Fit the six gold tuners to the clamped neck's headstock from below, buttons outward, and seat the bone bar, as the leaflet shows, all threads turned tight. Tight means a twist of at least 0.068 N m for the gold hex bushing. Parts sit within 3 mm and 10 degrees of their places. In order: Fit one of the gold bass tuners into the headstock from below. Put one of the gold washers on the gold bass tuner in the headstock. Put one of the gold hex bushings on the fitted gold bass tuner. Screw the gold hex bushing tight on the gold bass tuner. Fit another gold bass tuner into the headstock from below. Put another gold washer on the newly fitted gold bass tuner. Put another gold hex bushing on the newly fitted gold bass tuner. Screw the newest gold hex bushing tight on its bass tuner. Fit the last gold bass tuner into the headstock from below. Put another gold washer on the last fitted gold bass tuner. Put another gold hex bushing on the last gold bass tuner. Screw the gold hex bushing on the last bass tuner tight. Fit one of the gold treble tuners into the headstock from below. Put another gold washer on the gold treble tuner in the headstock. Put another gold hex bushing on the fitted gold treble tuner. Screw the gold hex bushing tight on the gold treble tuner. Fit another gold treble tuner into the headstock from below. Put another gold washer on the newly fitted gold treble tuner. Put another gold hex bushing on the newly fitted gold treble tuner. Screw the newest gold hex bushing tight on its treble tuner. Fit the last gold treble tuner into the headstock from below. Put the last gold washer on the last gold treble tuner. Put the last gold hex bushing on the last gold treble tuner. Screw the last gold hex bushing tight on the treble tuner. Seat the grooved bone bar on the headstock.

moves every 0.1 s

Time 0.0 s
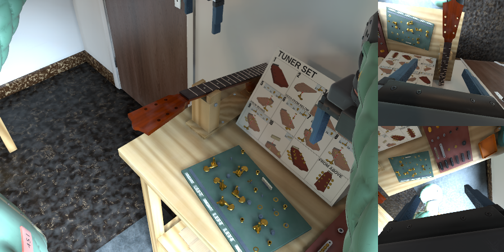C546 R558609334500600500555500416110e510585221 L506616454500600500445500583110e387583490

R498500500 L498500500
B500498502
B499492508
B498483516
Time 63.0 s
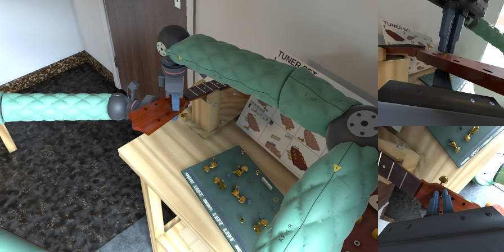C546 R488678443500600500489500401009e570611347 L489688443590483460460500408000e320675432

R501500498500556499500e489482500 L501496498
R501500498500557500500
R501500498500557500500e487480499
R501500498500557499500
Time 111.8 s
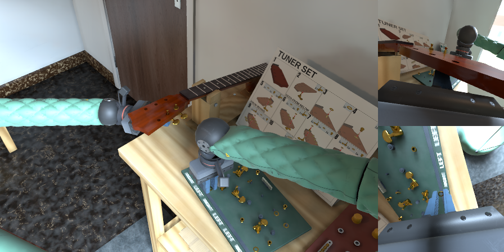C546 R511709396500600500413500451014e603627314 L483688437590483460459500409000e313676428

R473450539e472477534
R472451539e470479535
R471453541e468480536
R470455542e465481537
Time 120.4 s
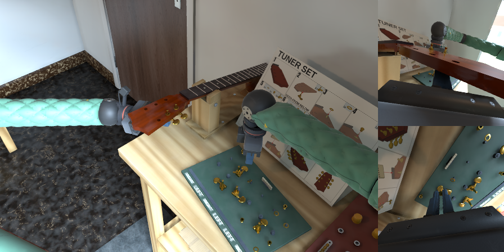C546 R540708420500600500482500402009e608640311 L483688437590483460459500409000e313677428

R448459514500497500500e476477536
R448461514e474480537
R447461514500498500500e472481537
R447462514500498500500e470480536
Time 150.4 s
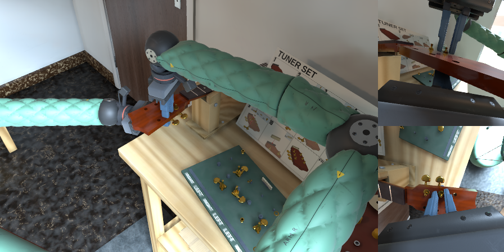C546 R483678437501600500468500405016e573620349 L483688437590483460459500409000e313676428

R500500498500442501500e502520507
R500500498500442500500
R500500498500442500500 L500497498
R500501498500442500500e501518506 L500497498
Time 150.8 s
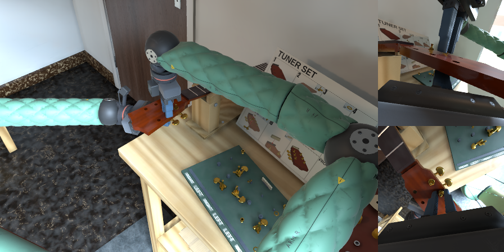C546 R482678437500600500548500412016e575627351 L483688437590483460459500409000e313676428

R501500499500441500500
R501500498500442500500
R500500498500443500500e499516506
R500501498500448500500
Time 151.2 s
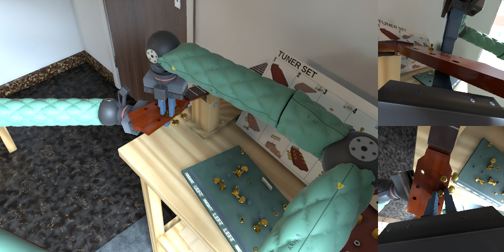C546 R482678437500600500597500477016e576633352 L483688437590483460459500409000e313676428

R500500499500468500500
R500500499500488500500
hold
hold
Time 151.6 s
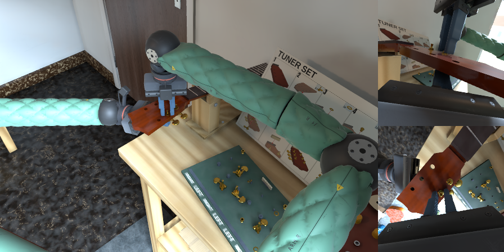C546 R482678437500600500600500506016e576635353 L483688437590483460459500409000e313676428

R501500498500501500484
hold
hold
hold
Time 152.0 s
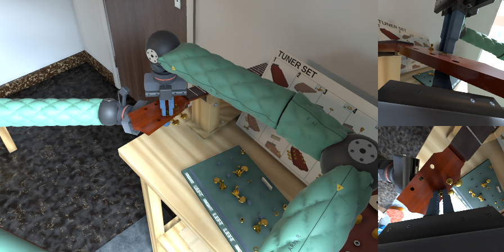C546 R482678437500600500600500506010e576635353 L483688437590483460459500409000e313676428

R500500498500505500500
R500500498500525500500
R500500498500546500500e497491500
R500500498500556500500
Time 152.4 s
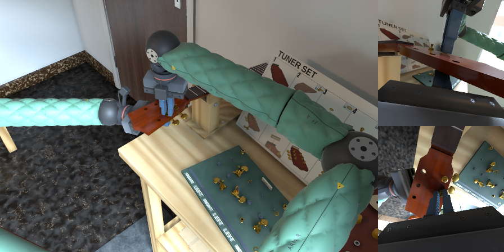C546 R482678437500600500596500473009e576633352 L483688437590483460459500409000e313676428

R500500498500559500500
R500500498500558500500e496487499
R500500498500558500500
R501500498500558500500
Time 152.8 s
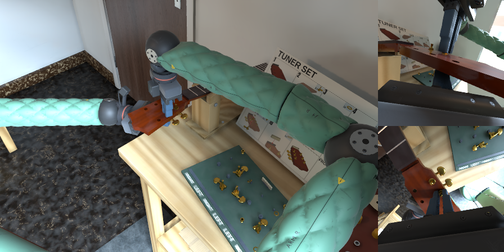C546 R482678437500600500535500406009e575626351 L483688437590483460459500409000e313676428

R501500498500554500500e495487499 L501496498
R501500498500542500500
R500500498500528499500
R500500498500521499500
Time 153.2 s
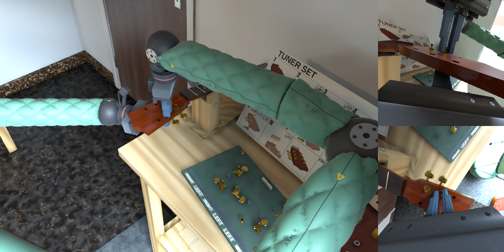C546 R482678437500600500481500402009e574621349 L483688437590483460459500409000e313676428

R500500498500519500500
R501500498500519500500 L501497498
R501500498500522500500
R501500498500536500500
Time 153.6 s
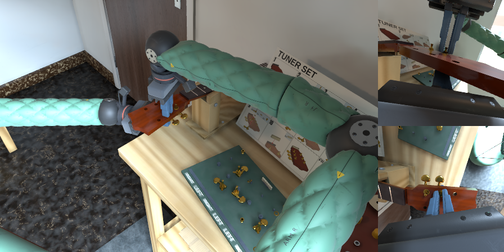C546 R482678437500600500456500410009e573619349 L483688437590483460459500409000e313676428

R500500498500550500500e493485499
R500500498500557499500
R500500498500557499500
R500500498500558500500e490482499 L500497499
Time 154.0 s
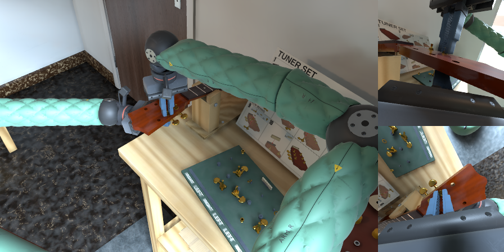C546 R482678437501600500406501466009e571612347 L483688437590483460459500409000e313676428

R500500498500555500500
R500500498500545500500
R501500498500533500500
R500500498500528500500
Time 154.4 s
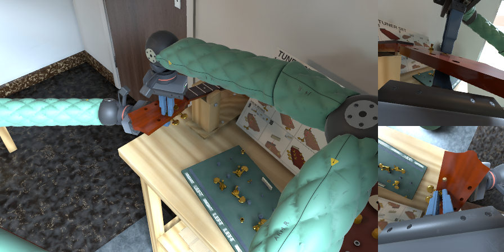C546 R482678437500600500406500534009e568605346 L483688437590483460459500409000e313676428

R500500498500525500500
R500500498500518500500
R500500498500512500500e495497502
R500500498500509500500 L501496498
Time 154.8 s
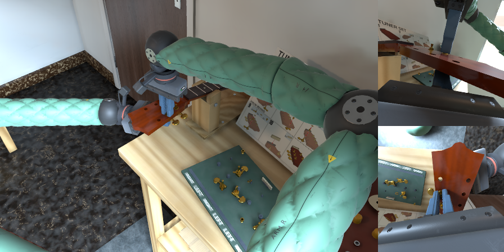C546 R482678437500600500417500556009e566602345 L483688437590483460459500409000e313676428

R500500498500508500500
R500500498500508500500
R500500498500510500500
R500500498500517500500
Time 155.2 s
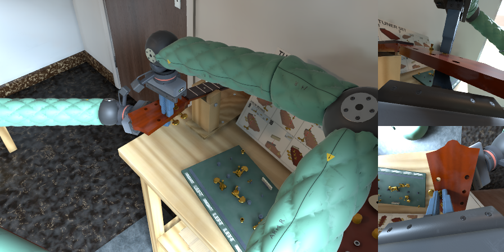C546 R482678437500600500426500567009e566600344 L483688437590483460459500409000e313676428

R500500498500521500500 L500497498
R500500498500518500500
R500500498500492500500
hold
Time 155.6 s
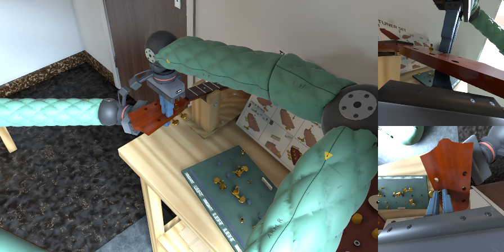C546 R482678437501600500430500572009e565598344 L483688437590483460459500409000e313676428

hold
hold
hold
R500500498500513500500
R500500498500527500500
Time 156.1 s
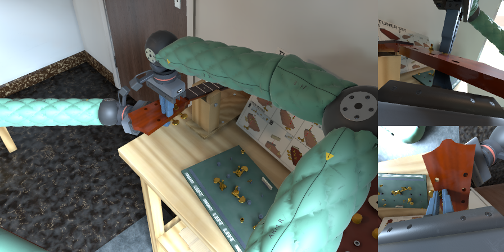C546 R482678437500600500434500575009e565599344 L483688437590483460459500409000e313676428

R500500498500533500500e489488500
R501500498500532500500
R501500498500521500500
hold
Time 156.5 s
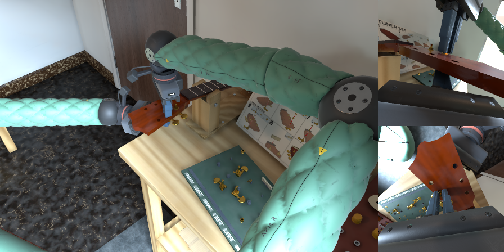C546 R482678437500600500470500595009e562593343 L483688437590483460459500409000e313676428

hold
hold
R500500498500513500500
R500500498500525500500 L501496498
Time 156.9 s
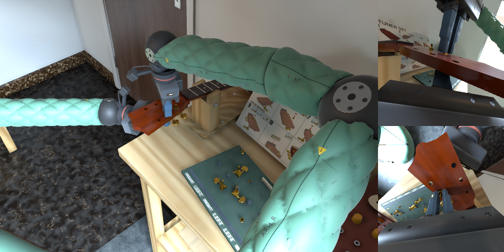C546 R482678437500600500472500596009e561592342 L483688437590483460459500409000e313676428

R500500498500531500500
R501500498500529500500
R501500498500519500500
R501500498500508500500
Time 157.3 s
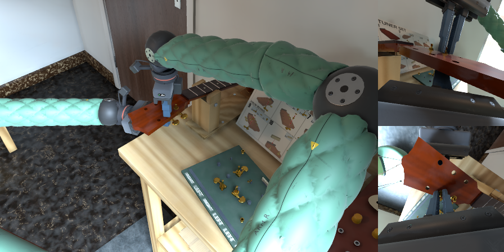C546 R482678437500600500514500599009e558588341 L483687437590483460459500409000e313676428

L501497499
hold
R501500498500500500522
hold
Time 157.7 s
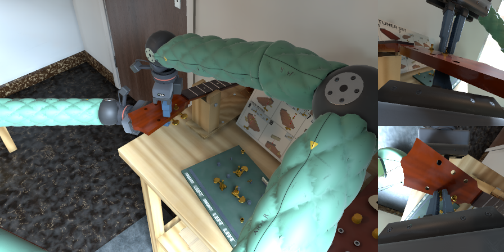C546 R482678437500600500515500599011e558588341 L483688437590483460459500409000e313676428

hold
hold
R500499499
R500497499 L500499498
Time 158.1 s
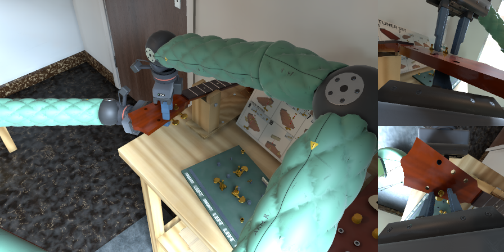C546 R483678437500600500515500599031e558588341 L483688437590483460459500409000e313676428

R501493497 L500502498
R506487492 L500507497
R513484485500499500500 L499513497
R526493472500497500500 L496516494
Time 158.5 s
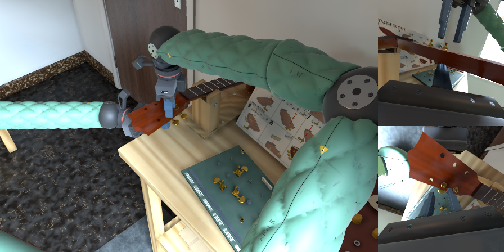C546 R486673433500600500514500599031e560586337 L482691436590482460459500409000e313678428

R536507460500496500500 L493515491
R542517455500496500500e537505465 L491513487
R543521453500496500500 L489512486
R541523454500496500500 L490509488
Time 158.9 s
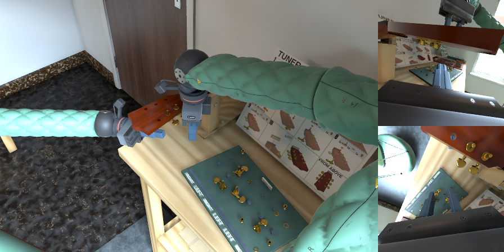C546 R503680415500600501508499600031e575586321 L478696432590482460459500409000e309681425

R540525455499496500500 L494506492500500499500e497502498
R541527455499496500500
R540527456500496500500 L500501497
R539527456500496500500e531518461
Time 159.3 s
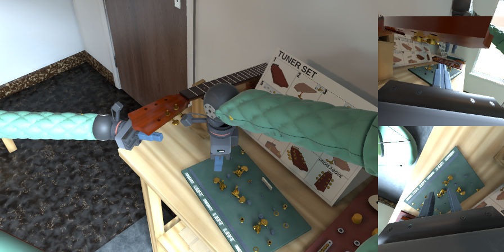C546 R519691397500600501503499600031e590593305 L477697430590481460459500409000e308682424

R540528455500496500500
R539529457500496499500
R539531457499496500500
R537531459499496500500e535546457
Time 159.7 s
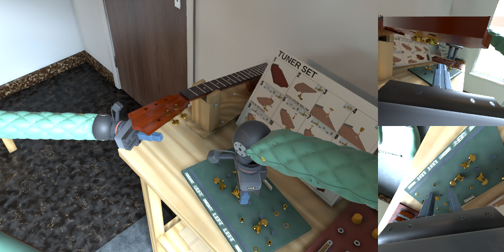C546 R535703380499600500497500600031e603602286 L477697430590481460459500409000e308682424

R534530462500496500500e537560457
R526526471e527551467
R515517483e514532483 L500500499
R506509492499499499500e507517494
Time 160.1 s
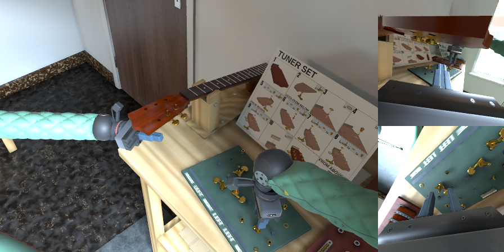C546 R544711370499600501494499600031e614622271 L477697430590481460459500409000e308682424

hold
R500501499
hold
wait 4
R500500500 L499500499
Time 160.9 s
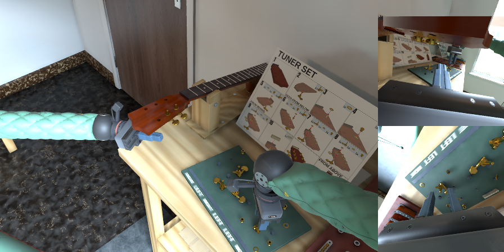C546 R545712369500600500493500600031e615623270 L477697430590481460459500409000e308682424

hold
hold
R499501500
hold
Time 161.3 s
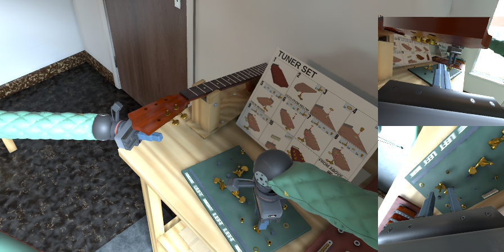C546 R544712370500600500493500600031e615623271 L477697430590481460459500409000e307682424

R500501499501500500486
R500502499
R500505499
R499509499
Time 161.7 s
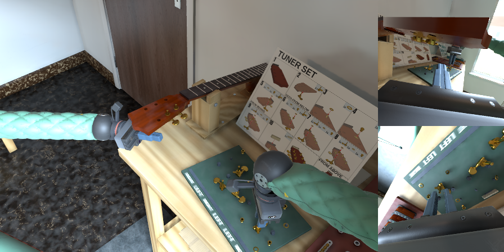C546 R545713370500600501493499600017e615624271 L477697430590481460459500409000e307682424

R499512499
R499512499
R500509500
R500505499
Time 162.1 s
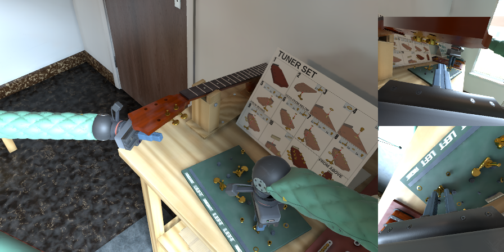C546 R544717370500600500493500600017e615626272 L477697430590481460459500409000e308682424

hold
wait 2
R500500500500501500483
hold
R499501499500500500500
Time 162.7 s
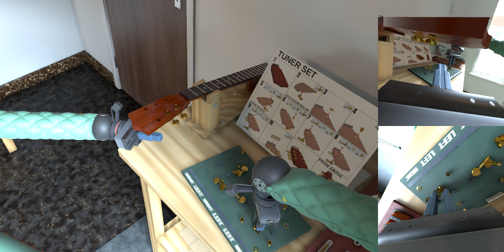C546 R544718370500600501494499600016e616626272 L477697430590481460459500409000e307682424

hold
hold
R500501499
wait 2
R500498499
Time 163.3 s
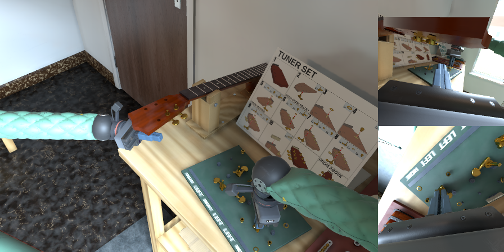C546 R544718370500600500494500600005e616626272 L477697430590481460459500409000e307682424

R500495499
R499487499e497491501
R496482498e497490500
R488491498e497493508
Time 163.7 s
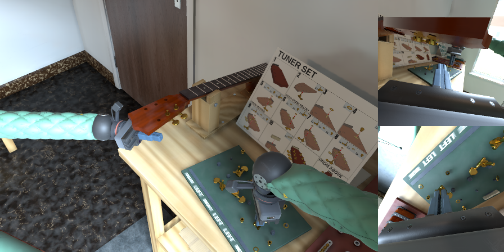C546 R544713370500600501494499600005e615623271 L477697430590481460459500409000e308682424

R482507497e497499516
R486514498e498501516
R494513498
R500508499
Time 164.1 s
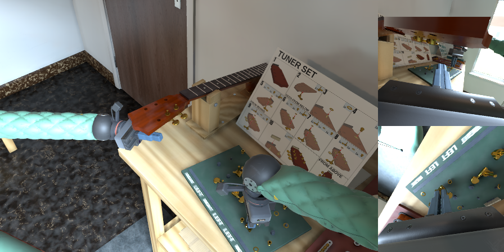C546 R539716369500600500494500600005e614623276 L477697431590481460459500409000e308682424

R500505499
R500502499
hold
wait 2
R499501499500500500527
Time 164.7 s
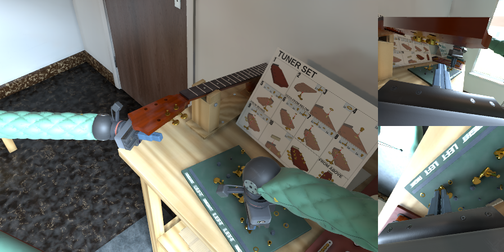C546 R539717369500600500494500600005e614624276 L477697430590481460459500409000e307682424

hold
hold
R500500499
hold
hold
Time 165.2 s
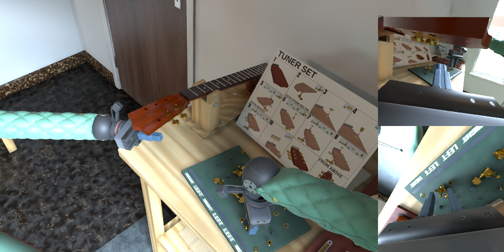C546 R539717369500600500494500600032e614624276 L477697430590481460459500409000e307682424

R500499499
R500496499
R500491499500497500500
R500486499500491500500
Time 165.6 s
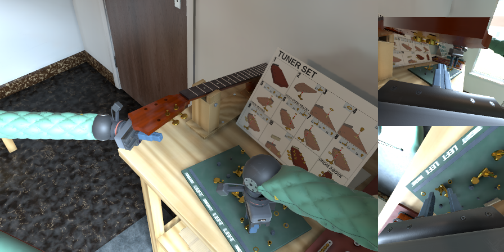C546 R539715369500600500491500600032e614623275 L477697430590481460459500409000e308682424

R501485500500478500500
R501488500500462500500e500499499
R502492501500452500500e500501501
R502493502500447500500e501503501
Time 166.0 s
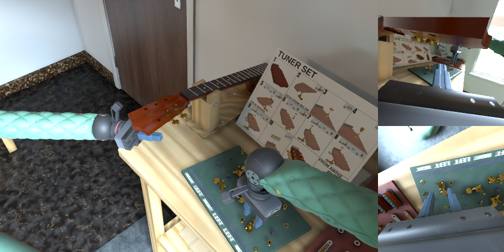C546 R539710370500600500440500580032e614623274 L477697430590481460459500409000e308682424

R503494502500446500500e502506501
R504494503500446500500e502506502
R505496504500446500500e502507503
R505498504500446500500e502507503
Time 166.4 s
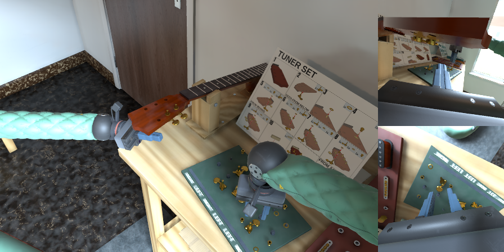C546 R541708371500600500401500515032e615625273 L477697430590481460459500409000e307682424

R506500504500446500500e502507503
R506501504500447500500e502507503
R505504504500447501500e502508504
R504507504500446501500e502509504
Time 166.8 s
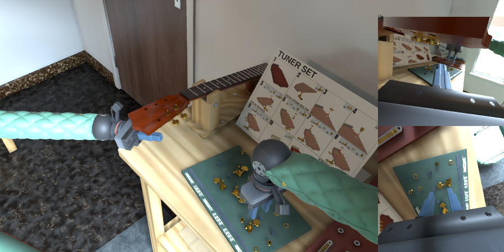C546 R544708373500600499418499443032e616628274 L477697430590481460459500409000e308682424

R503507503501446500500e502509504
R502508501501446500500e502510504
R502508500500447500500e502508504
R501509500500447500500e501510506
